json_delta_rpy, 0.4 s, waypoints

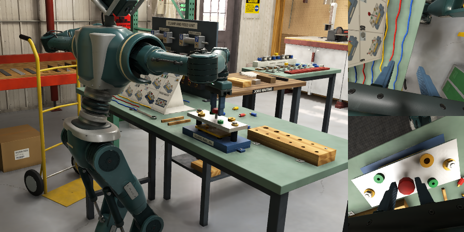R 297 -352 118, 2 1 -100, 15 99 1, 39. L 227 392 181, 0 0 -100, -100 0 0, 50. Base. Camera -678 -1403 506, 57 77 -28, 81 -59 3

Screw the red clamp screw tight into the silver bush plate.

{"right": {"position": {"x": 0.2, "y": -0.3, "z": 0.0}, "rotation": {"roll": -0.1, "pitch": -0.1, "yaw": 6.5}, "grip": 0.00}, "left": {"position": {"x": 0.1, "y": -0.1, "z": -0.2}}, "base": {"forward": 0.2, "left": 0.0, "turn_left": 0.0}}
